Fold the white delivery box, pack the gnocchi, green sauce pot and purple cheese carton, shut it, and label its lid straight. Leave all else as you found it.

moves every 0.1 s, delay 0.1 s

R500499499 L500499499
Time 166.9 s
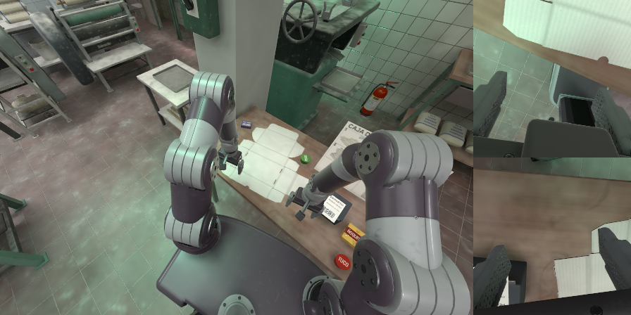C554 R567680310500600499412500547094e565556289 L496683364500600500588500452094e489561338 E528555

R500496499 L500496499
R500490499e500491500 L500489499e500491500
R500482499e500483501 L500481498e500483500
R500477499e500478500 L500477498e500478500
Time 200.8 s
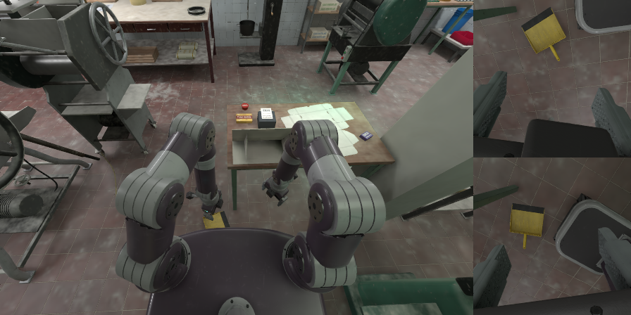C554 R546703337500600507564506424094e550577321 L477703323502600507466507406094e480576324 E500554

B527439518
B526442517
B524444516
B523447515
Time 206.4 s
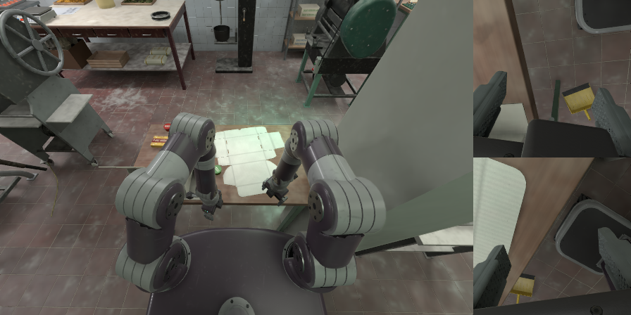C554 R546703337500600507564506424094e547577319 L477703323502600507466507406094e477576323 E500554

B502493499
B502494499
B501494499
B501495499
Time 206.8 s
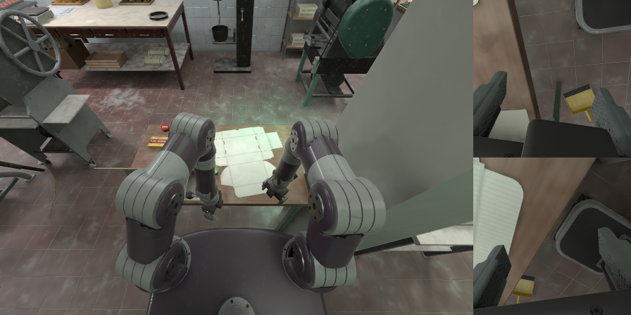C554 R546703337500600507564506424094e547577319 L477703323502600506466507406094e477576323 E500554

B501496499
B501497499
B501498500
B500499500
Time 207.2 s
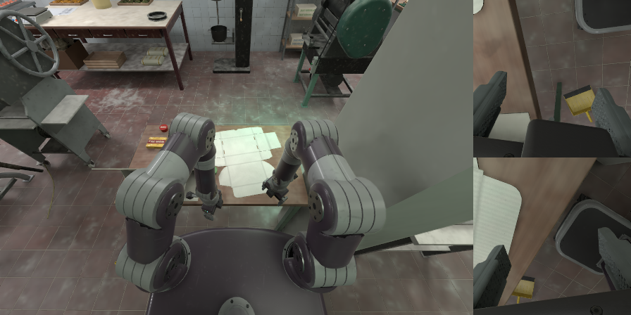C554 R546703337500600507564506424094e547577319 L477703323502600507466507406094e477576323 E500554

hold
hold
hold
hold
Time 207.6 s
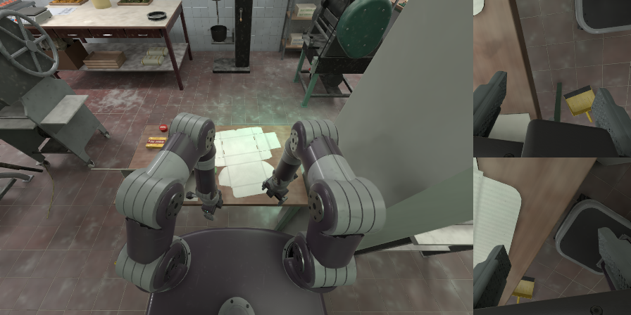C554 R546703337500600507564506424094e547577319 L477703323502600507466507406094e477576323 E500554

hold
hold
hold
hold
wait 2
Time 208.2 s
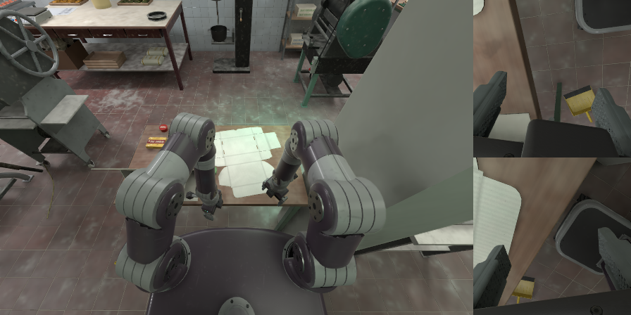C554 R546703337500600507564506424094e547577319 L477703323502600506466507406094e477576323 E500554

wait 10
B504499500
B512497501
B517496502
B514497501
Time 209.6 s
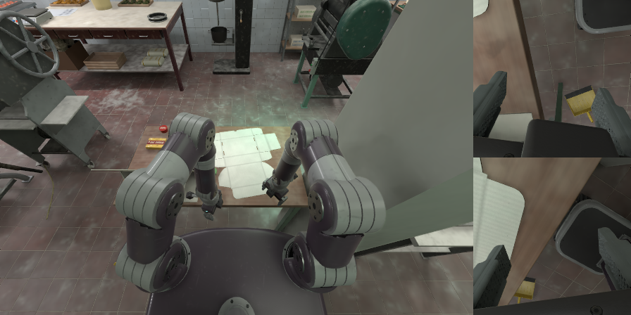C553 R546702338500600508564506424094e547577321 L477702324502600507466507406094e478576324 E500554

B509496500
B514490500
B525482501
B534476501
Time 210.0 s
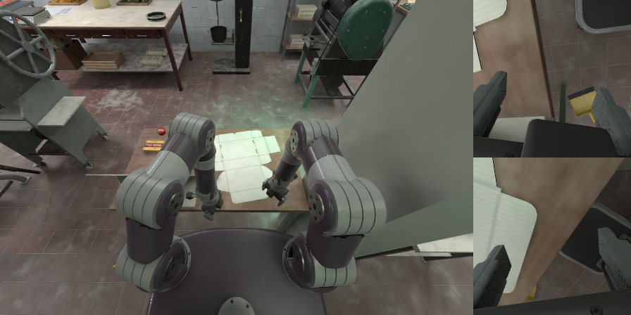C553 R547702338500600508564506424094e548577319 L478702324503600507466507406094e478576323 E500554

B535475500
B528479500
B515489500
B507497500
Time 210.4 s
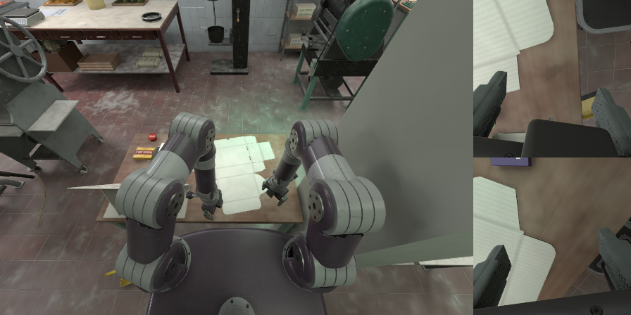C554 R544704335499600506564506424094e544577315 L476703321502600506466506406094e474575318 E500554

B511501500
B521501500
B533500500
B543499499
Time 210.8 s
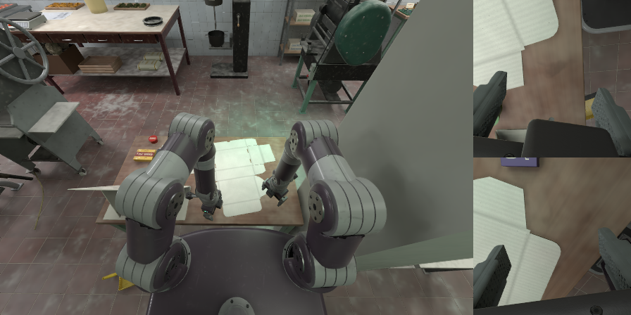C553 R546701340500600508564506424094e548577322 L478702325503600508467508406094e479576326 E500554

B552499499
B556500500
B559500500
B560500499
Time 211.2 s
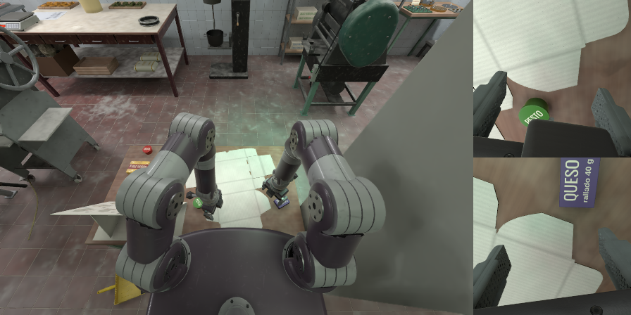C554 R545703337499600507564506424094e546577315 L477703323502600506466507406094e477576319 E500554

B560499499
B557499500
B553500500
B546500500
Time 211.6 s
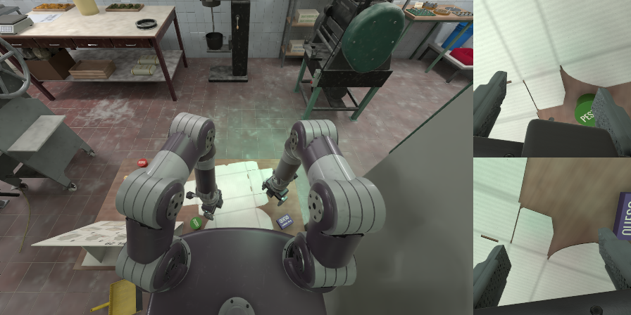C554 R546703337499600507564506424094e547577318 L477703323502600506466507406094e477576322 E500554

B537500499
B527500500
B516500500
B506500500
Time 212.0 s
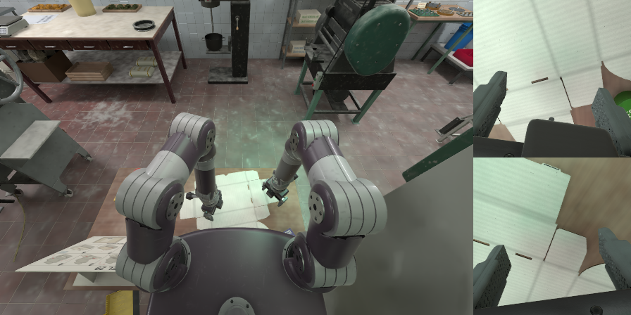C554 R546703336500600507564506424094e547577317 L477703322502600506466507406094e478575321 E500554

hold
hold
hold
hold
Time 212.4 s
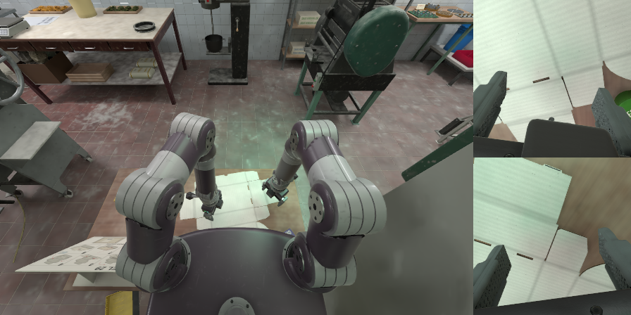C553 R546702338500600508564506424094e547577320 L477702323502600507466507406094e477576324 E500554

hold
hold
hold
L498499498
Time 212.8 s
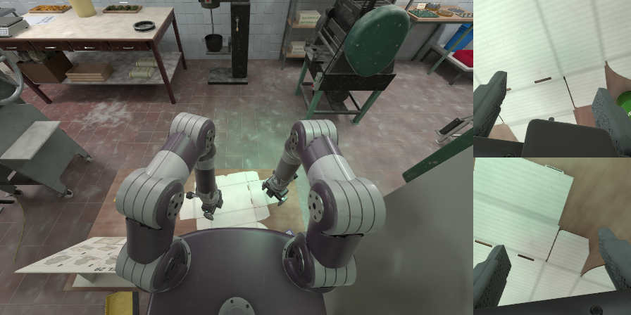C554 R546703337500600507564506424094e547577319 L477703323502600506466507406094e477576322 E500554

L489499498
L477499497500500501500
L463500495
L453500494501500502500
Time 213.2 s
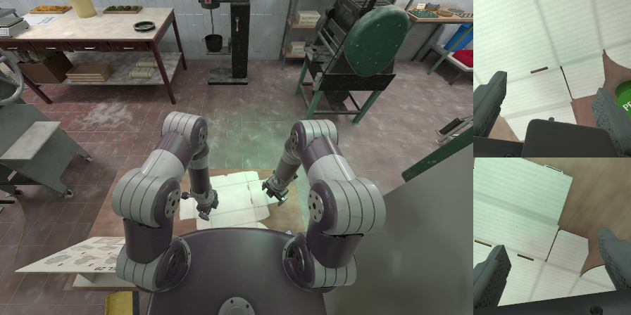C554 R546703337499600507564506424094e547577319 L468703322502600506466507406094e468576325 E500554

L449499493501501502500
L451499492501501502500
L470499494
L490499497500500502500
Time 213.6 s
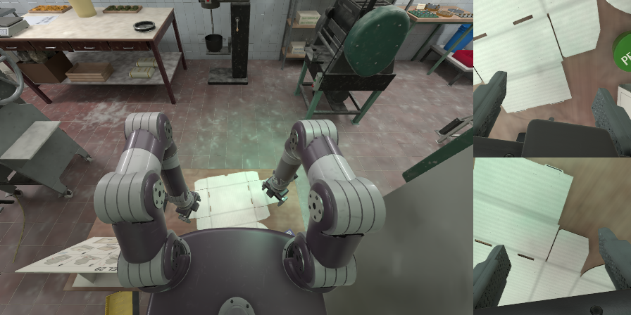C554 R546703337500600507564506424094e548577319 L451702320501600508466507406094e451576326 E500554

hold
hold
hold
hold
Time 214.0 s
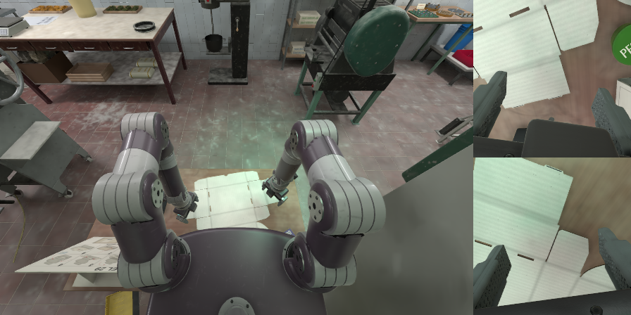C554 R546703337500600507564506424094e547577319 L449702320499600507465507407094e449576326 E500554

R498522498500500500480 L504524499500500500481
R498544497500500500476 L508547498500500500476
R499546498 L507548498
R499535499 L505537499
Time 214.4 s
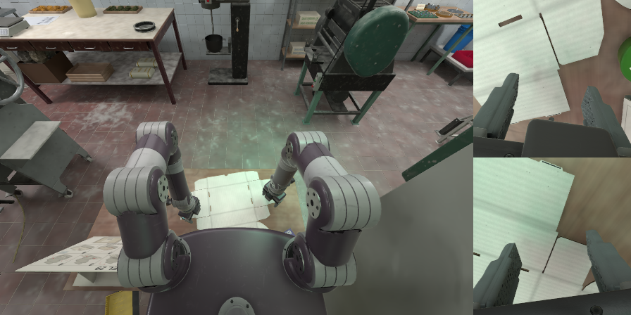C554 R545717337500600507564505424070e547591319 L452718320499600507465506406070e452592331 E500554

R499521498 L503523499
R499511498 L501512498
R500507498 L501507498
R500506499 L501506499
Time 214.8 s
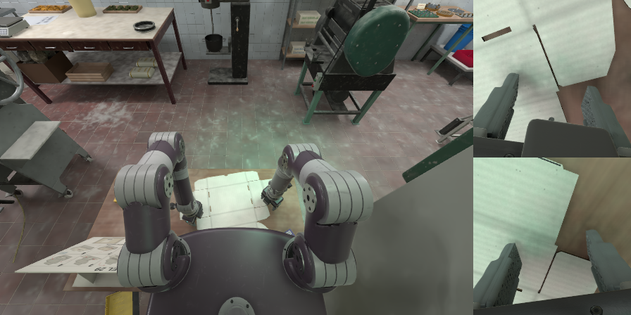C554 R545724337500600507564506424070e547599319 L453725320499600507465507406070e453600333 E500554

R500505500 L500505499
R500504500 L500504500
R500503500 L500504500
R499503499 L501504500
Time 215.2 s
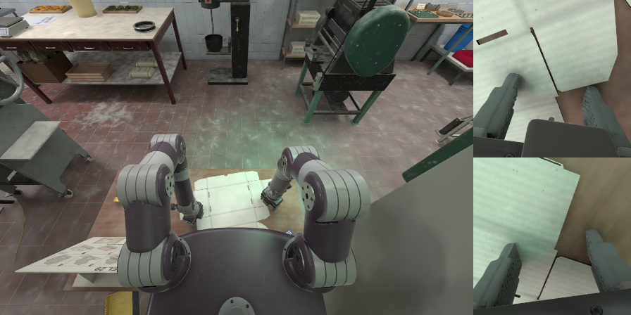C554 R545726336500600507564506424070e546600319 L453727320499600507465506406070e452602333 E500554

R496502498 L504505500
R494501498 L507505501
R493501498 L510505501502499498500
R493501497 L512505501
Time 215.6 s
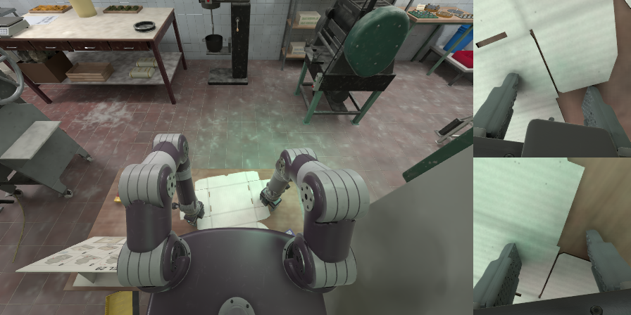C554 R544727337500600507565505424070e546602318 L454727320498600505464504407071e455602333 E500554

R496501497 L510505501
hold
L508505501
hold
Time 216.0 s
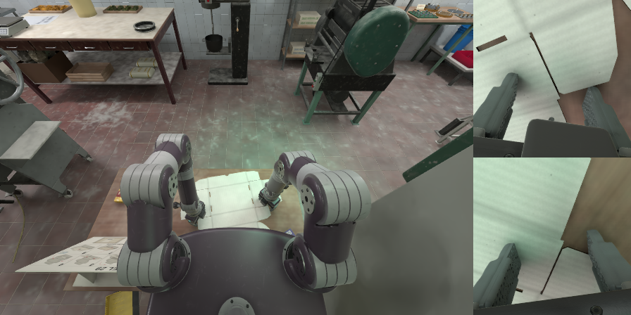C554 R543727337501600507566505425072e545602316 L455727320498600505462504408072e457602333 E500554

R498501497 L506504501
R502500498 L501502500
R507499499 L497499499
R506501499 L496500500
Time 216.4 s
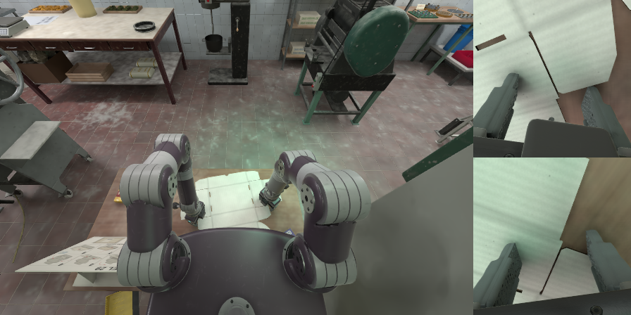C554 R543727337500600507565505424070e545602317 L455727320499600506463505407070e456602333 E500554

R502502499 L498501500502498499500
R498503498 L501501500
R496503498 L504502500
R493503497 L507502501
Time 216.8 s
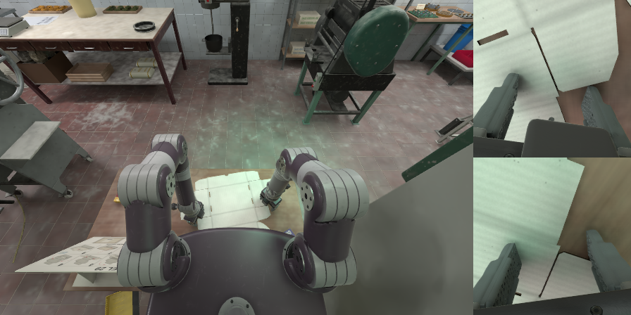C554 R544727337500600507565505424071e546601319 L454727320500600507465506407070e454602333 E500554

R491502497 L509502501
R493502496
hold
R494502496
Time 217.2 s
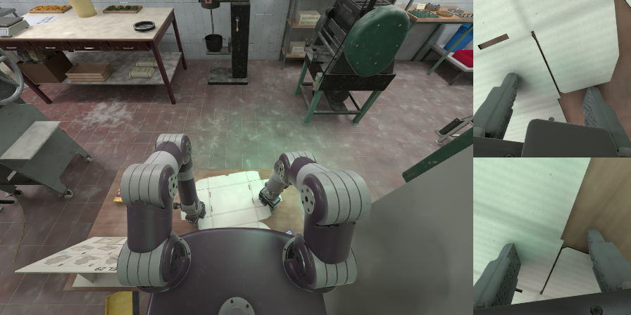C554 R543727337502600507566504425072e544602316 L455727320498600506463505407072e457602333 E500554

R494502496501503503500
hold
hold
R497502493501505503500 L507501501501498497500
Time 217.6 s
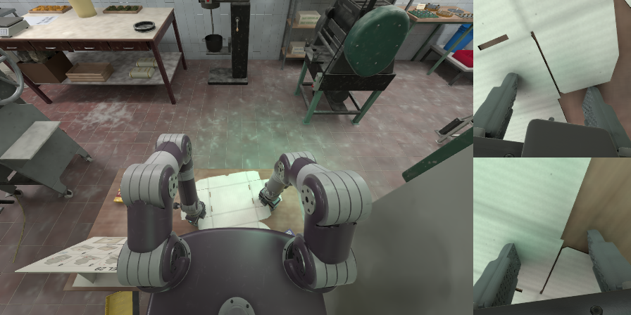C554 R543727337501600507566504425072e544602315 L455727320498600506463505407072e457602333 E500554

R500502489501506503500 L509501502501500497500
R504502482500508502500 L512501505502502497500
R507502478499509502500 L514500506502503497500
R508501478500510503500 L515500507502503497507
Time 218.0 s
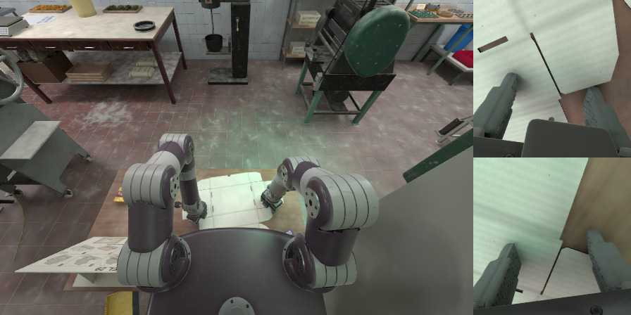C554 R546727333502600508562505422071e547602311 L457727320498600506458504410073e459602333 E500554

R508500479500510503500 L515499507502504498500
R508500479500510503500e508495503 L514499507502504497500
R508505465497509502500 L513499506501504497500
R503507468497507501500
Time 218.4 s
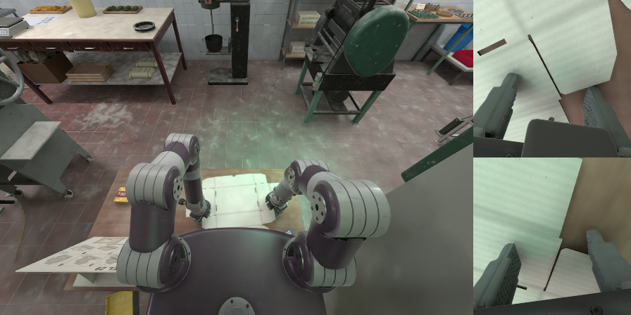C554 R550725331500599511553509416071e549601308 L461727323500600507449506414072e463602333 E500554

R498508472
hold
hold
R495500498
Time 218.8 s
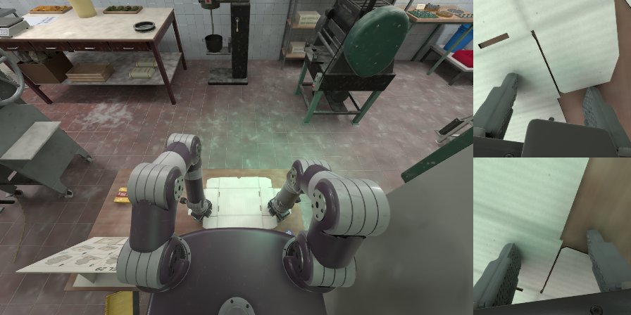C554 R552727324501600508551506414071e551601308 L462728323500600507448506415072e464602333 E500554

R495499498 L503498500
R495497498 L503497500
R495495499 L504495500
R495492499 L504492500
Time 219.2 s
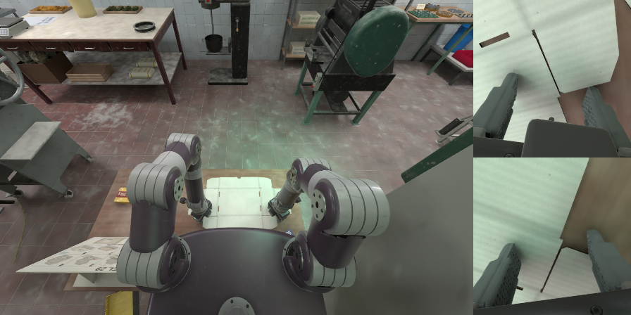C554 R552727323501600508551506414071e551601309 L462727323500600507448506415072e464601333 E500554

R493490499 L505489500
R492488499 L506487500
R490486499 L508485500
R487484499 L510485500
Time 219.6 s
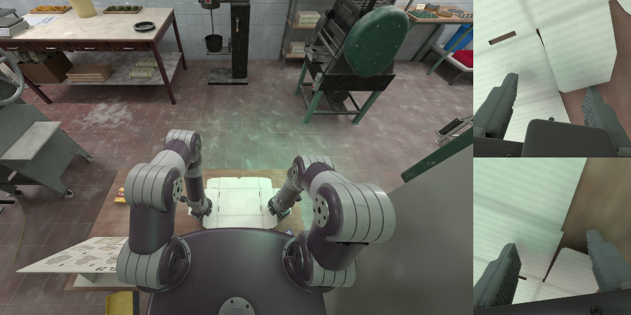C554 R551722323501600508551506414071e551597308 L463722323500600507448505415072e465597332 E500554

R486486499 L512486500
R488490499 L510490500
R500499500 L497499500
R512508500 L485509500
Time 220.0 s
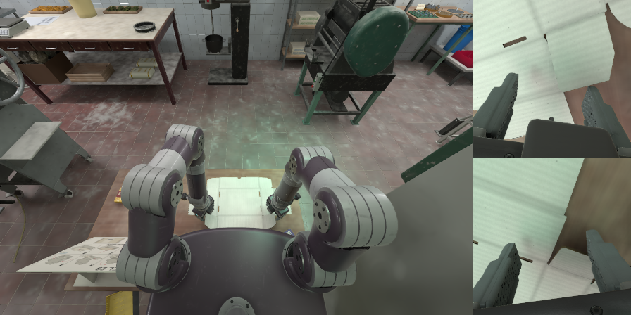C554 R549717323501600507550506414070e548590310 L466717323500600506448505415071e468590330 E500554

R513517501e513516518 L484518499e485508502
R507523500 L491524499501500501500e491526508
R500520499 L499519500
R495510499 L505509499500500500500
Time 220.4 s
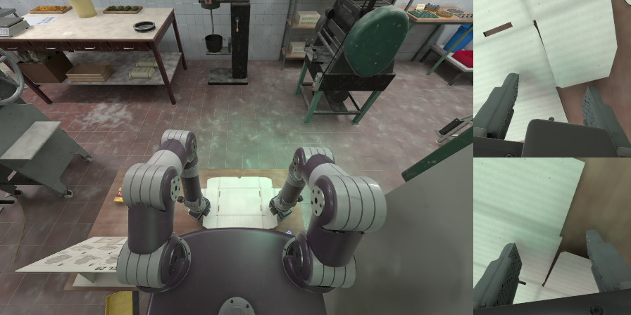C554 R553724323500600507549506413070e553596315 L461724323501600507449506414070e462597332 E500554

R493500498 L507499498
R492493498 L507494498
R490488498 L509488499
R488485498 L512484499
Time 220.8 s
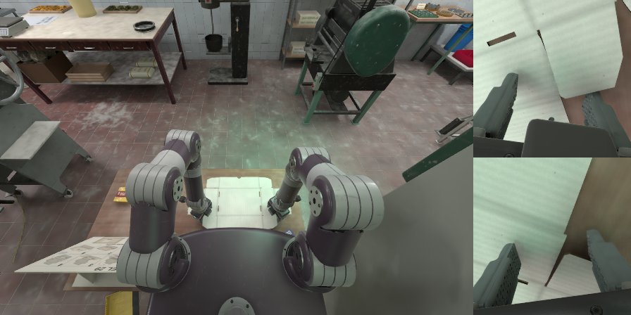C554 R551723324501600508550506414072e551597315 L463723323500600507448506415072e464598333 E500554

R485485498 L515484500501498498500
R482487498500502502500 L517487500
R480489499500503502500 L519489499
R479490500500504502500 L520490500500497498500
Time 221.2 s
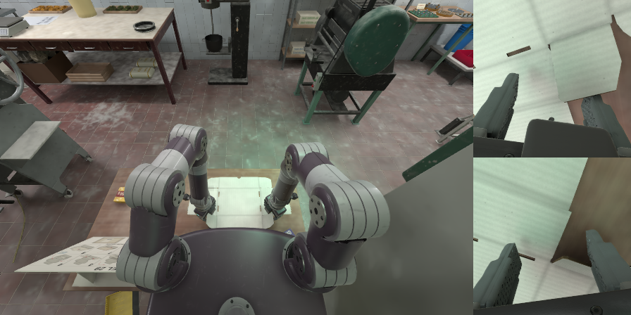C554 R545716323500600507550506414070e546590313 L469716323501600507449507414070e470591331 E500554

R479495500500505502500 L521495500500495498500
R479499499500506502500 L521499500500493498500
R480503500500509502500 L520503499500491498500
R482506500500511502500 L518506499500489498500
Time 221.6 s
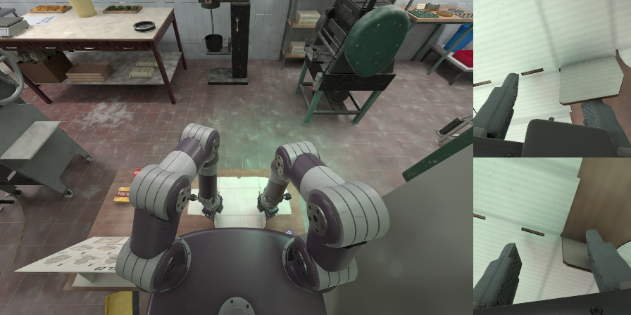C554 R536715323499600507542507410070e539588312 L478715323502600507456507410070e479588327 E500554

R485509499500512502500e487509507 L514509499499488498500
R489511499500512502500 L510511499499488498500
R494508500500508501500 L505507500500492499500
hold
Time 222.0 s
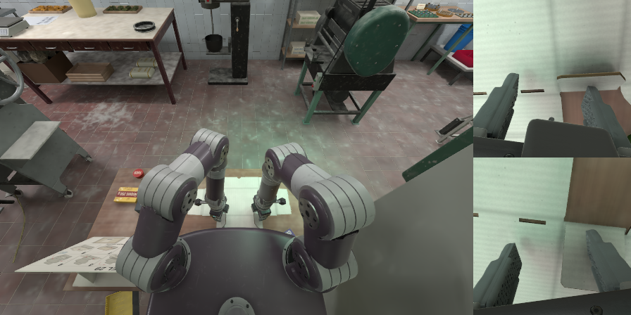C554 R530719323498600507526507404070e534592314 L483719323503600506472507404070e485592326 E500554

hold
hold
R497505498500504500500 L502506499500496499500
R495512498500508501500 L505512499500492499500
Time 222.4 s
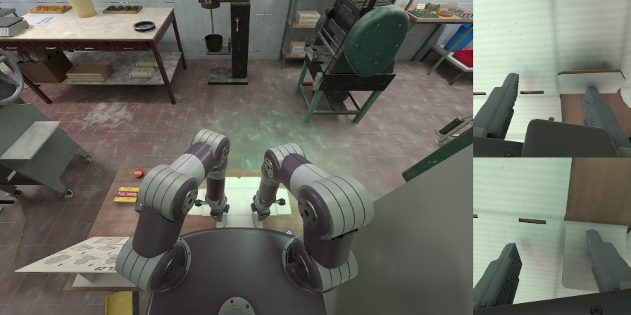C554 R530720324498600507524507403070e533593314 L483720323503600507474507404070e485593326 E500554

R495512499500508501500 L504512499500492499500
R497508499500507501500 L503509499500494499500
R497505499 L503505499500496499500
R497501499 L503501499
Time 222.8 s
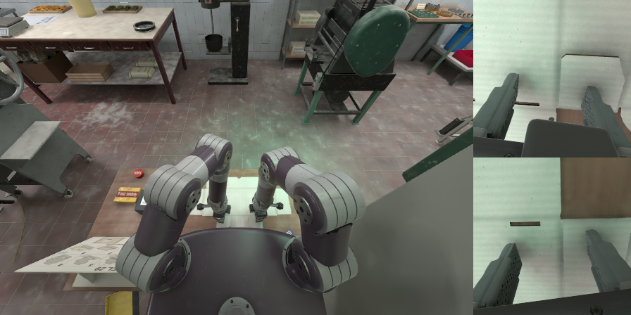C554 R528725323498600507513507401070e532597314 L485725323503600507484507401070e487598326 E500554

R499493500 L500493499
R504485500 L495485499
R513478499 L486478499
R522476499501500499500 L478476499500501501500
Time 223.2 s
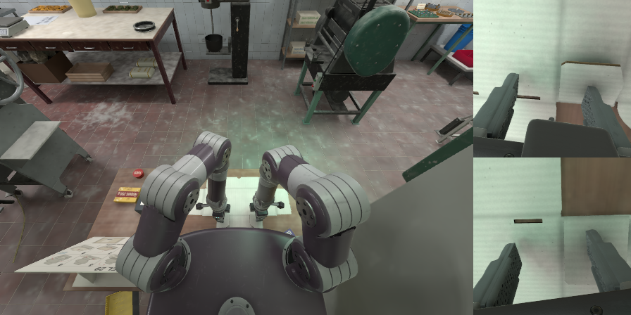C554 R529720323498600507513507401070e532595314 L484720323504600507485507401070e486595326 E500554

R528485499500497498500 L473485499500504502500
R531495499499495498500 L469496500500505502500
R538500500498500498500 L462501501499499502500
R543502500497509499500 L457501501498491502500
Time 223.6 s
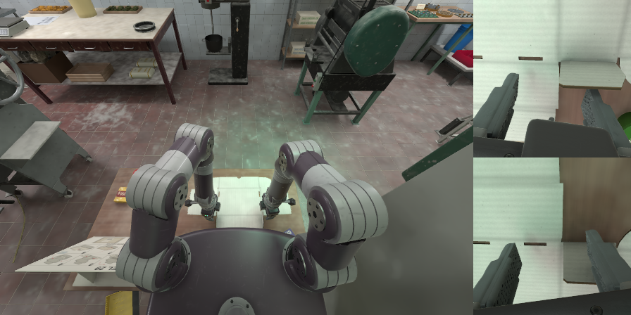C554 R542715324499600506517507402070e542588314 L472715324502600506481507402070e475589329 E500554

R541502499496520499500e534502508 L459501500496481501500
R537501499495527500500e531502508 L463501499495473501500
R535500499495530500500e532501514 L464501500494469501500e480501501
R534501500495530500500e519500513 L465501501494470500500e463501501
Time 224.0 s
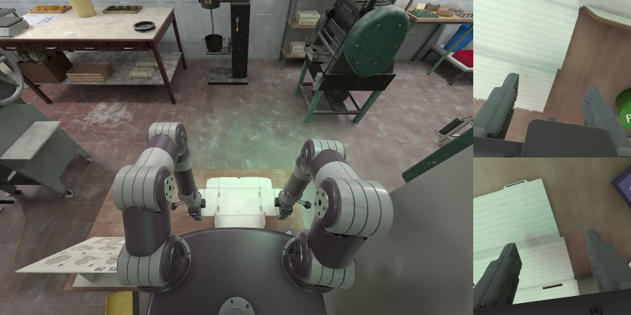C554 R559716324500600500486500401070e556590315 L455716324500600500512500401070e457590332 E500554

R533504503495527501500 L467503505495474499500
R530508506496521500500 L469507508496479500500
R522514506497513500500 L478513508498486501500
R513519505499507500500 L488518506499493501500
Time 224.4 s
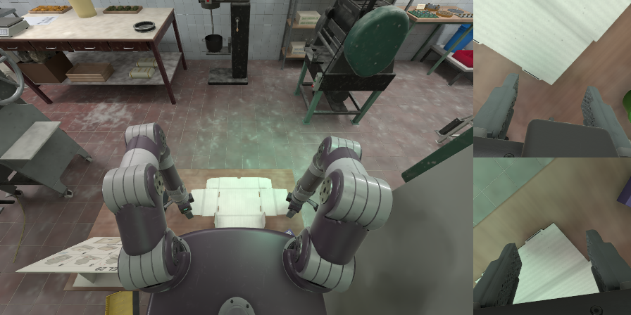C554 R572719326498600494453493412070e569592319 L441719327502600494546493411070e441591332 E500554

R506517502 L496517503
R501512500 L500512501
R499509499500500499500 L502509499
R498507499 L502508499
